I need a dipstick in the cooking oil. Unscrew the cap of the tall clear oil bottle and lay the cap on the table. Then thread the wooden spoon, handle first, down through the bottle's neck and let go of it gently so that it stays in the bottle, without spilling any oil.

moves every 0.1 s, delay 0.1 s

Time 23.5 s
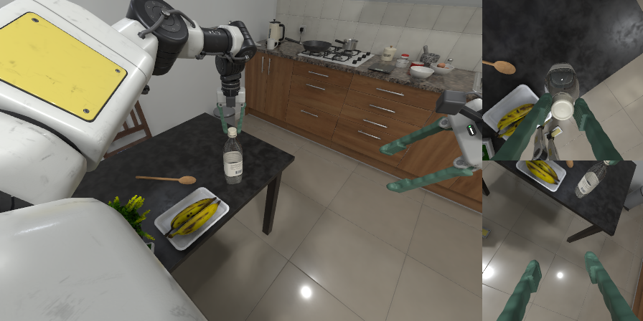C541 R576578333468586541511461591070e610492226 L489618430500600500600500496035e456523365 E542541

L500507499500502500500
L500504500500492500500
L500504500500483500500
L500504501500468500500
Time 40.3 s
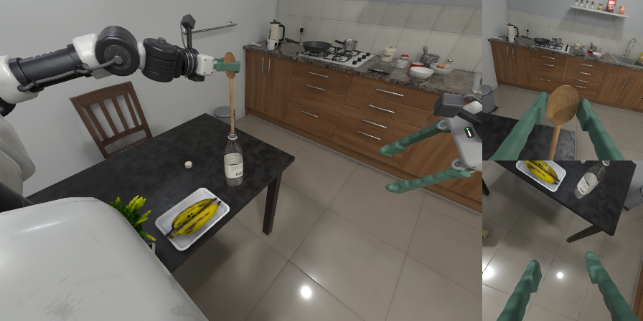C541 R577580333468586541511461591070e610493226 L489555430559526576579500439047e371541343 E542541

L500530500
L500540501
L500547501
L499550500
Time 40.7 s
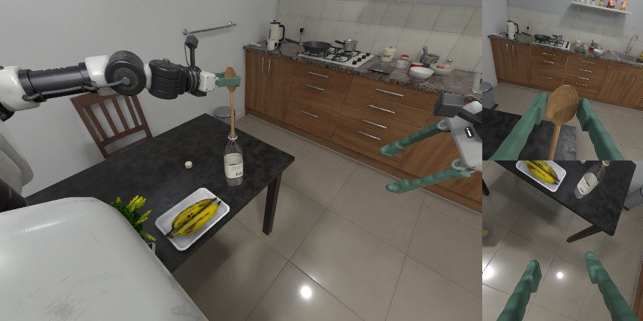C541 R577579333468586541511461591070e610493226 L489568430559527576579500439047e371542342 E542541

L499551500
L499551500
L500549500
L500546500
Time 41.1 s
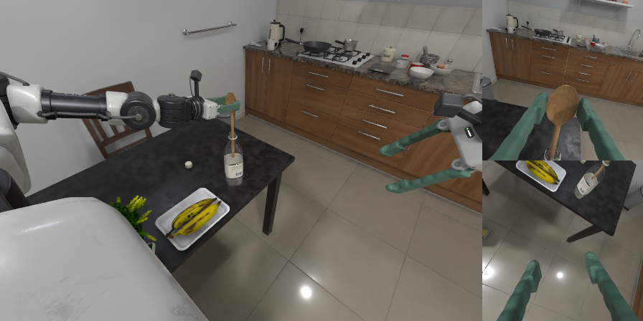C541 R577579333468586541511461591070e610493226 L489590430559527576579500439047e374545344 E542541

L500536500
L500525500
L500517500e509502507
L499514499e508501506
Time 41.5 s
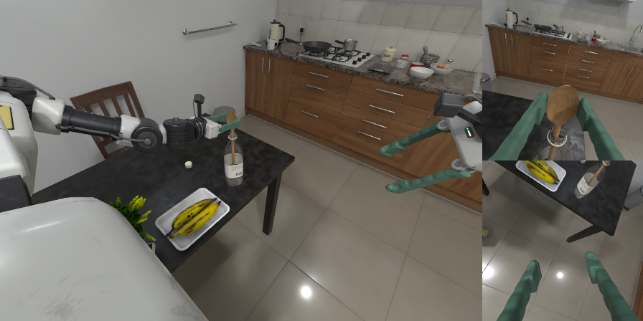C541 R577580333468586541511461591070e610493226 L489605430559526576579500439047e378549348 E542541

L500507500e504502503
hold
hold
hold
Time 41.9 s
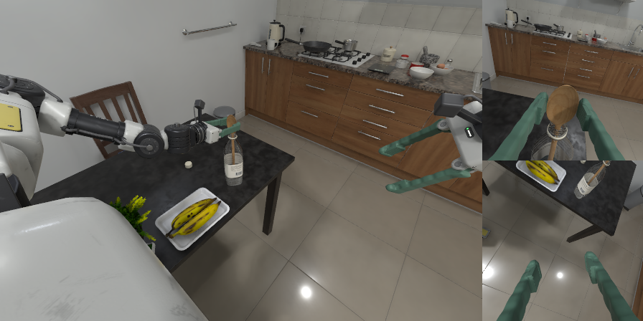C541 R577579333468586541511461591070e610493226 L489609430559526576579500439047e380549349 E542541

L500501501500500500517
hold
L500501500
hold
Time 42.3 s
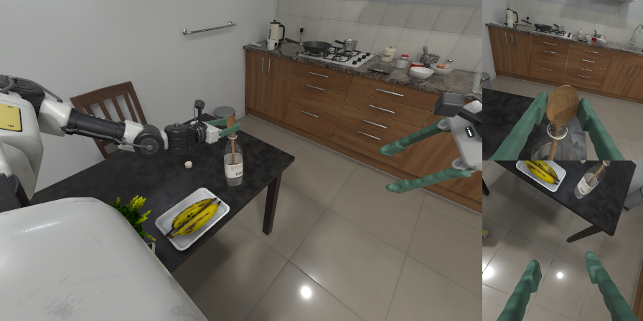C541 R577579333468586541511461591070e610493226 L489609430559526576579500439050e380549349 E542541

hold
hold
L499499499500500500505
L494496492
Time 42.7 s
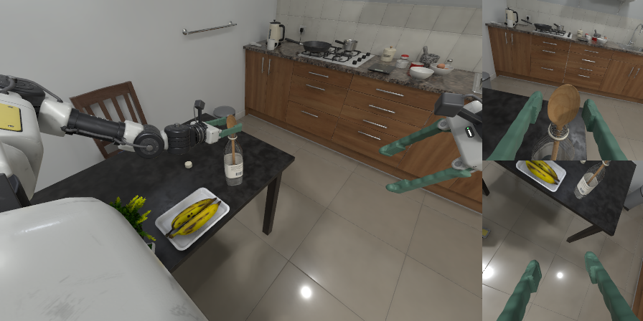C541 R577579333468586541511461591070e610493226 L489609430559526576579500439064e380549349 E542541

L487492483500500500506
L480488474
L476486470500500500505
L476486468
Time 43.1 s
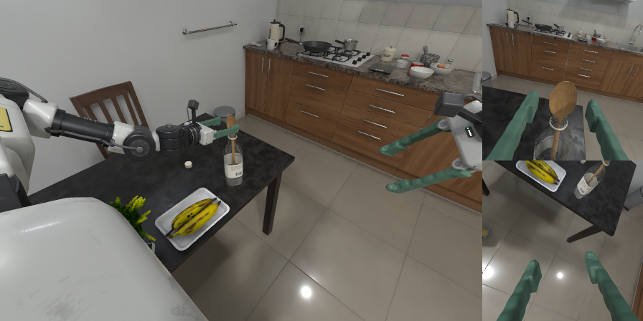C541 R577579333468586540511461591070e610493226 L484606423559526576579500439075e373547344 E542541

L477486469
L481488475
L486491482
L492495490
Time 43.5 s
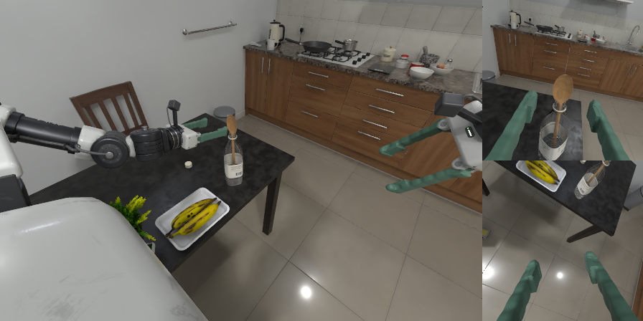C541 R577579333468586541511461591070e610493226 L474600410559527576579500439080e363543333 E542541

hold
hold
hold
hold
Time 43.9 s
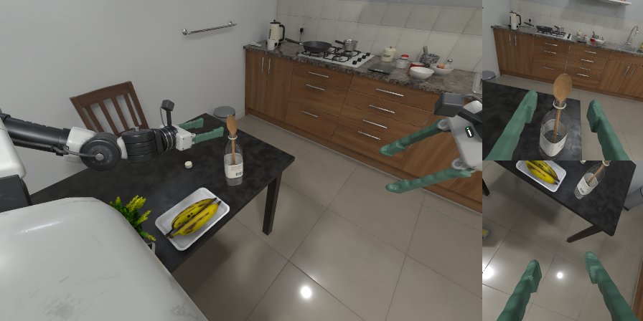C541 R577579333468586541511461591070e610493226 L472599408559526576579500439080e360542330 E542541

hold
hold
hold
hold
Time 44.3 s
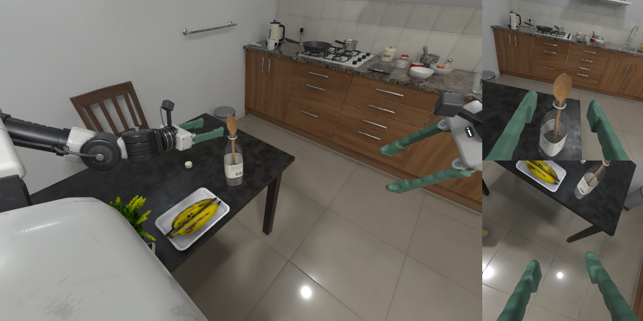C541 R577579333468586541511461591070e610493226 L472599408559526576579500439080e360542330 E542541

hold
hold
hold
hold
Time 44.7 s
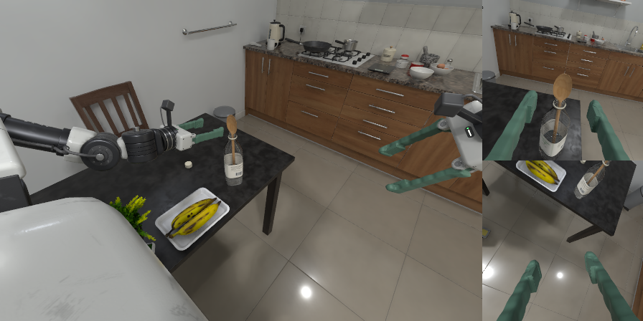C541 R577579333468586541511461591070e610493226 L472599408559526576579500439080e360542330 E542541

hold
hold
hold
hold
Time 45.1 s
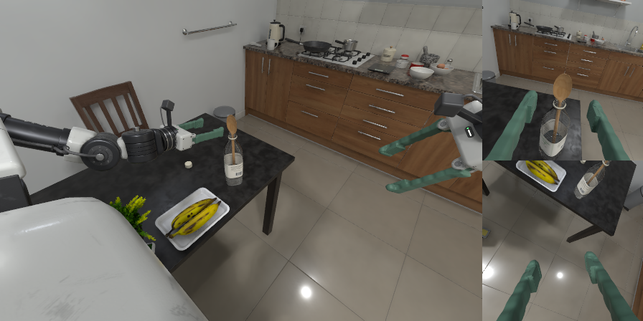C541 R577579333468586541511461591070e610493226 L472599408559526576579500439080e360542330 E542541

hold
hold
hold
hold
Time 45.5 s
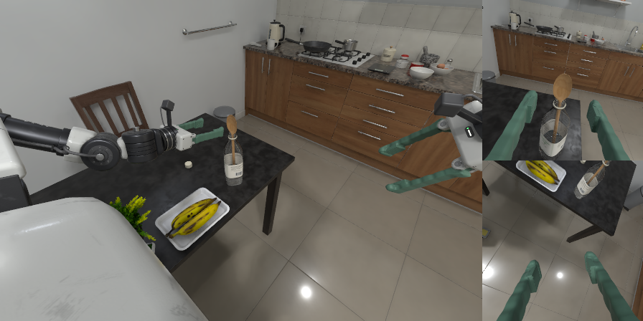C541 R577579333468586541511461591070e610493226 L472599408559526576579500439080e360542330 E542541

done
